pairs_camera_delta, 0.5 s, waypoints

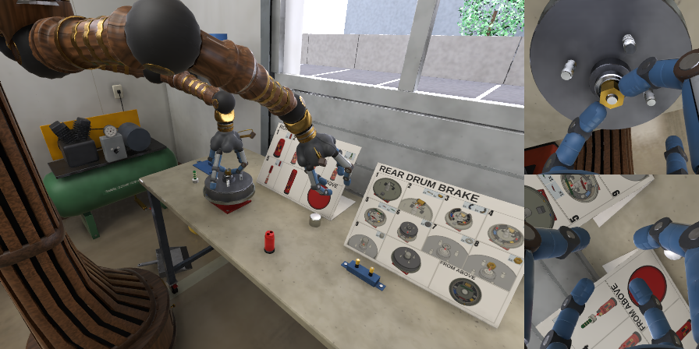R 232 20 885, 54 72 43, -63 1 77, 68, tips 0 -44 179, 44 0 178, 0 44 179, -43 0 178. L -137 -9 1110, 0 89 46, 93 17 -32, 26, tips 0 23 162, 121 0 175, -1 -22 162, -121 0 176. Base. Camera 653, 0 -88 -47

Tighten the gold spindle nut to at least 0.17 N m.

R: position x=+0 y=+0 z=+0 grip=+1 thumb thumb_x=+0 thumb_y=+1 thumb_z=+0 index index_x=+0 index_y=+0 index_z=+0 middle middle_x=+0 middle_y=+0 middle_z=+0 ring ring_x=+0 ring_y=+0 ring_z=+0 | L: position x=+0 y=+0 z=+1 rotation rx=+0.0 ry=-0.1 rz=-0.1 grip=+5 thumb thumb_x=+0 thumb_y=+2 thumb_z=+0 index index_x=+23 index_y=+0 index_z=-17 middle middle_x=+0 middle_y=-3 middle_z=+1 ring ring_x=-24 ring_y=+0 ring_z=-17 | base forward=+0 left=+0 turn_left=+0.0
